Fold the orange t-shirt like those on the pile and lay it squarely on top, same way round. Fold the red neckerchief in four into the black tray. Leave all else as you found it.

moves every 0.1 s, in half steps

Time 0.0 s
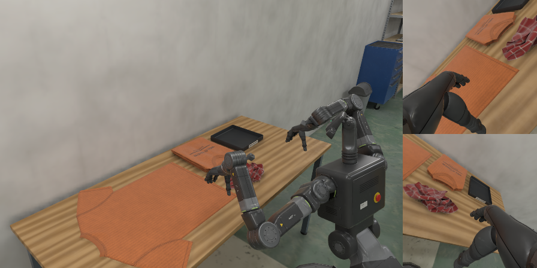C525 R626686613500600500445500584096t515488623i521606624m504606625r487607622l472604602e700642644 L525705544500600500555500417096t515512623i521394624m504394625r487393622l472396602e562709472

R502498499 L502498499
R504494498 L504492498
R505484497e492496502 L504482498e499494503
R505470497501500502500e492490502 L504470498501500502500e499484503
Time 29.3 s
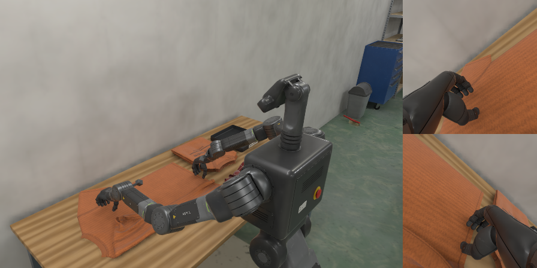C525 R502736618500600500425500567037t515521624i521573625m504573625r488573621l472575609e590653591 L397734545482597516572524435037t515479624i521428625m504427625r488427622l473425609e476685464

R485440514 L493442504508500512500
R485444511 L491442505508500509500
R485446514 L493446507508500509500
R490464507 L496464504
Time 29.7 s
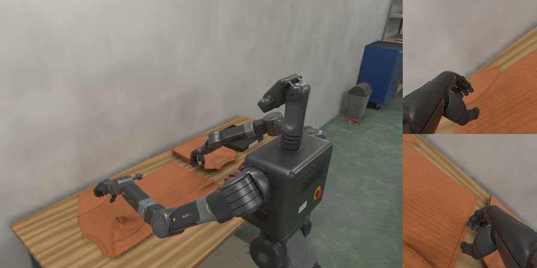C525 R498726621500600500425500567037t515521624i521573625m504573625r488573621l472575609e590648592 L395723547475594522571533437037t515479624i521428625m504427625r488427622l473425609e476686462

L500484500503500503500
L500496497
hold
hold
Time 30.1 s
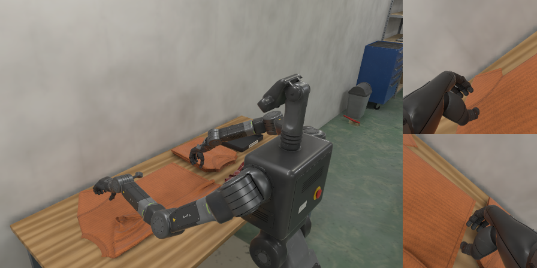C525 R498724621500600500425500567037t515521624i521573625m504573625r488573621l472575609e589647592 L395721547474594523570535438037t515479624i521428625m504427625r488427622l473425609e476686461

Le490492495
L501496499e478484485
Le468478478
Le468474478
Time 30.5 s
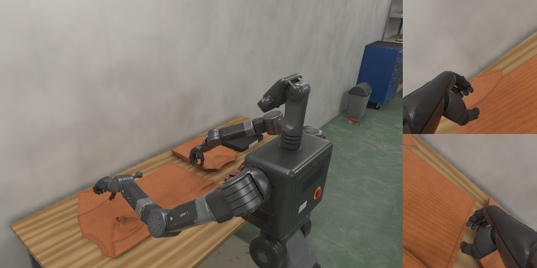C525 R498724621500600500425500567037t515521624i521573625m504573625r488573621l472575609e589647592 L395721547474594523570535438037t515479624i521428625m504427625r488427622l473425609e472684458

Le468472481
Le469470482
Le471468486
L501498499e473466489
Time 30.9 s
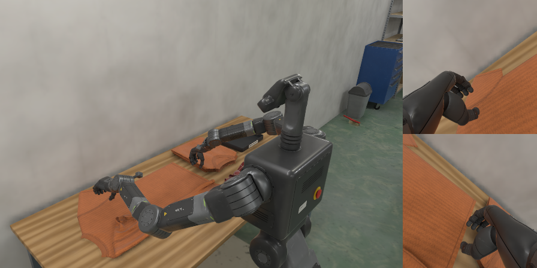C525 R498724621500600500425500567037t515521624i521573625m504573625r488573621l472575609e589647592 L395721547474594523570535438037t515479624i521428625m504427625r488427622l473425609e466679454

Le473464492
Le475464494
Le477462496
Le480462499
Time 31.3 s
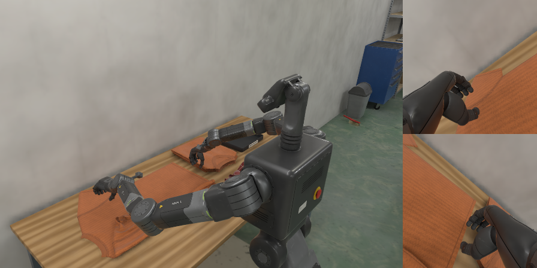C525 R498724621500600500425500567037t515521624i521573625m504573625r488573621l472575609e589647592 L395721547474594523570535438037t515479624i521428625m504427625r488427622l473425609e461672452

Le482462501
Le483462502
Le486464508
Le487460509
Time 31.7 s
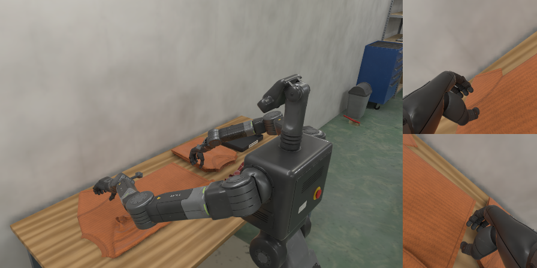C525 R498724621500600500425500567037t515521624i521573625m504573625r488573621l472575609e589647592 L395721547474594523570535438037t515479624i521428625m504427625r488427622l473425609e458664452

Le488460511
Le491460511
L503498497e492462515
Le495464518
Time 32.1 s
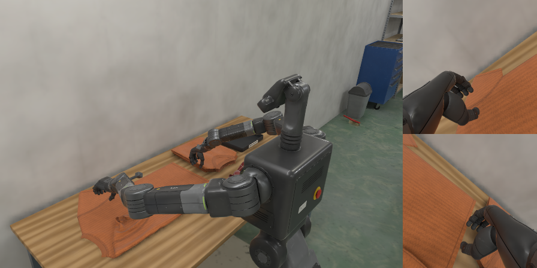C525 R498724621500600500425500567037t515521624i521573625m504573625r488573621l472575609e589647592 L395721547474594523570535438037t515479624i521428625m504427625r488427622l473425609e456656454

hold
hold
hold
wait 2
L503496497
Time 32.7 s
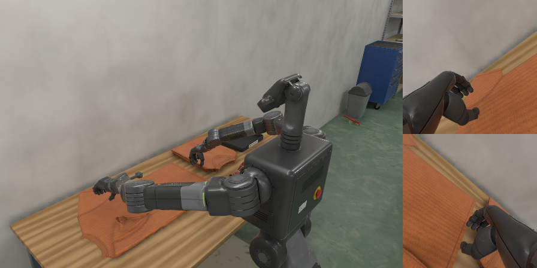C525 R498724621500600500425500567037t515521624i521573625m504573625r488573621l472575609e589647592 L395721547474594523570535438037t515479624i521428625m504427625r488427622l473425609e455654455

R501496499
Re496500501 Le497500503
Re497502503 Le496502501
Re500508503 Le493506498
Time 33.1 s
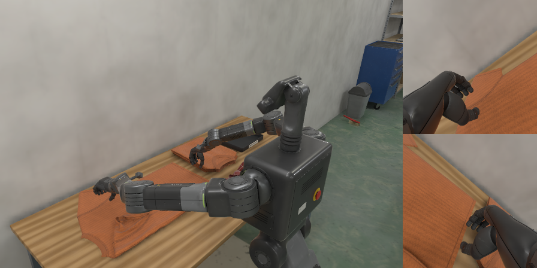C525 R498724621500600500425500567037t515521624i521573625m504573625r488573621l472575609e589647592 L395722547474594523570535438037t515479624i521428625m504427625r488427622l473425609e455654454

Re501512504 L501494499e493506496
R501496499e504514504 L501494499e493508496
Re504514504 Le493510496
Re504516504 Le492512494
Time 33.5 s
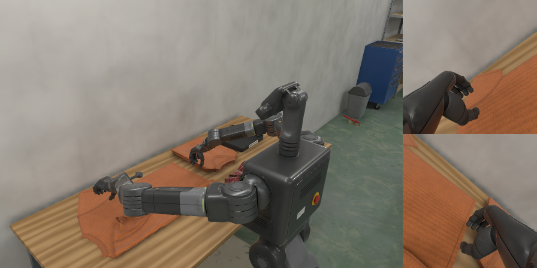C525 R498724621500600500425500567037t515521624i521573625m504573625r488573621l472575609e591649593 L395721547474594523570535438037t515479624i521428625m504427625r488427622l473425609e453655453

R501496499e504518507 Le490514493
Re504520507 Le488514493
Re505522509 L501496499e488514493
R501494499e505524509 Le489516491
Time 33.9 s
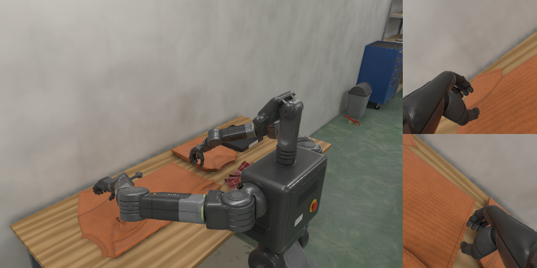C525 R498724621500600500426500567037t515521624i521573625m504573625r488573621l472575609e592653595 L395721547474594523570535438037t515479624i521428625m504427625r488427622l473425609e451658451

Re505524509 Le489518491
Re505526509 L501494499e489518491
Re505528509 Le489520491
Re503526509 Le489520491
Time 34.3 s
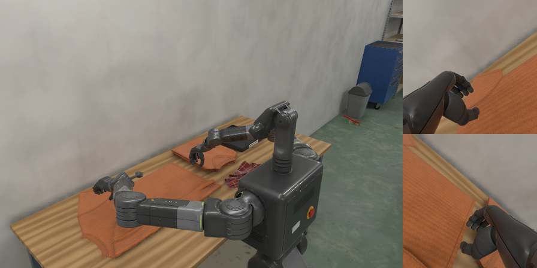C525 R498723621500600500425500567037t515521624i521573625m504573625r488573621l472575609e594658597 L395721547474594523570535438037t515479624i521428625m504427625r488427622l473425609e448662448

Re503526509 Le488520493
Re504528510 Le488522493
Re504530510 Le488524493
Re501530510 Le488524493
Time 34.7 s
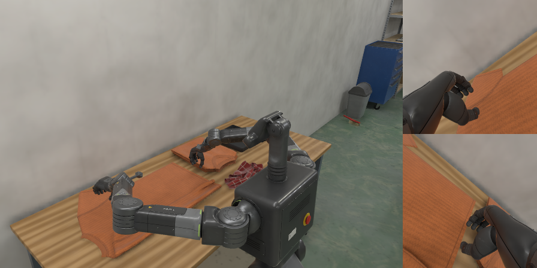C525 R498723621500600500425500567037t515521624i521573625m504573625r488573621l472575609e595664599 L395721547474594523570535438037t515479624i521428625m504427625r488427622l473425609e446666446

Re501530510 Le488524493
Re501532510 Le488526493
Re501532510 Le489526494
Re498530510 Le489524497
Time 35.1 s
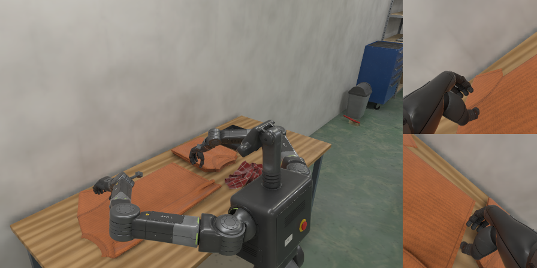C525 R498723621500600500425500567037t515521624i521573625m504573625r488573621l472575609e596670601 L395721547474594523570535438037t515479624i521428625m504427625r488427622l473425609e443671444

Re498530510 Le487526495
Re498534513 Le487530495
R501498499e498536513 L501498499e486532497
Re495538513 Le486534497
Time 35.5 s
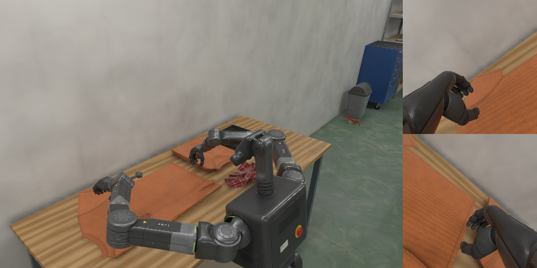C525 R498723621500600500425500567037t515521624i521573625m504573625r488573621l472575609e596677603 L395721547474594523570535438037t515479624i521428625m504427625r488427622l473425609e441677443

Re495536513 L501498499e487532498
Re495530510 Le489528500
R503498497e494526508 Le490524501
Re493522507 Le493520501
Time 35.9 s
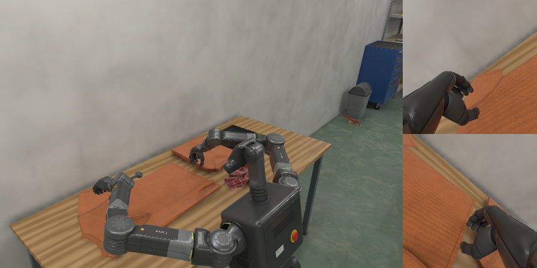C525 R498723621500600500425500567037t515521624i521573625m504573625r488573621l472575609e596683605 L395721547474594523570535438037t515479624i521428625m504427625r488427622l473425609e438682442

R501502499e493522507 L501500499e493520504
Re491518505 L501500499e494518503
Re493516504 Le494514503
L501500499
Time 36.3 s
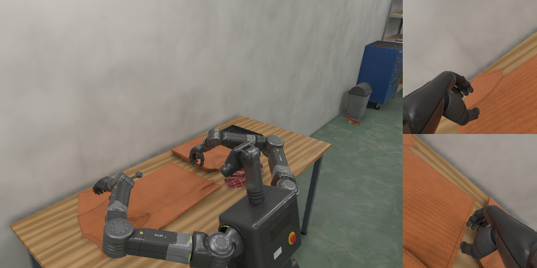C525 R498723621500600500425500567037t515521624i521573625m504573625r488573621l472575609e595687606 L395721547474594523570535438037t515479624i521428625m504427625r488427622l473425609e437686442

L501502499
Re494506503 Le497508506
hold
hold
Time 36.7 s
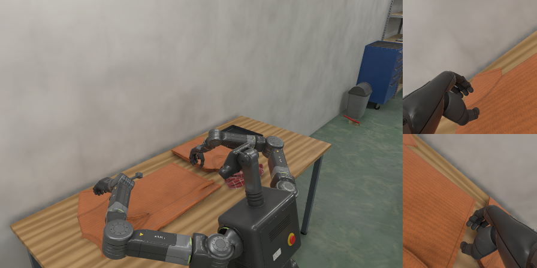C525 R498724621500600500425500567037t515521624i521573625m504573625r488573621l472575609e595688607 L395722547474594523570534438037t515479624i521428625m504427625r488427622l473425609e437687442

hold
hold
hold
L507500490497502497500
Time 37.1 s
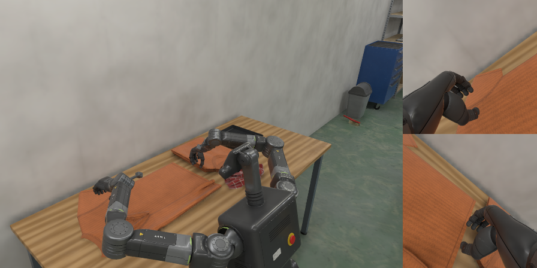C525 R498723621500600500425500567037t515521624i521573625m504573625r488573621l472575609e595688607 L395721547474594523570535438037t515479624i521428625m504427625r488427622l473425609e437687442

L518500481494506497500
L527498467493510496500
L535502459493512493500
L537504455490512490500
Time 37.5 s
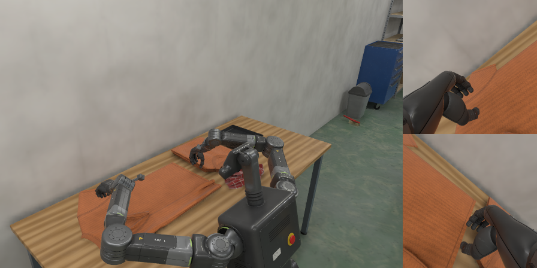C525 R498724621500600500425500567037t515521624i521573625m504573625r488573621l472575609e595688607 L401722540479596520567529432037t515479624i521428625m504427625r488427622l473425609e437687436

L540506455489514488500
L538506456489514491500e507494463
L538510456489514491500
L537510457489514491500
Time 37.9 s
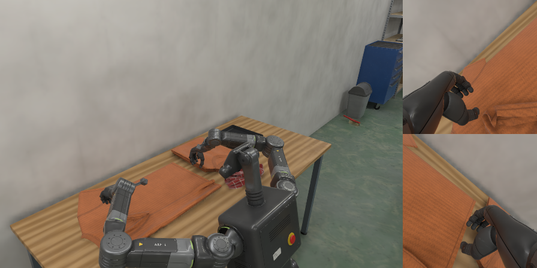C525 R498723621500600500425500567037t515521624i521573625m504573625r488573621l472575609e595687606 L409724531487598514562519424037t515479624i521428625m504427625r488427622l473425609e438686428

L537514457489514488500
L537516457488516490500
L540522455486518491500
L538528456488518493500
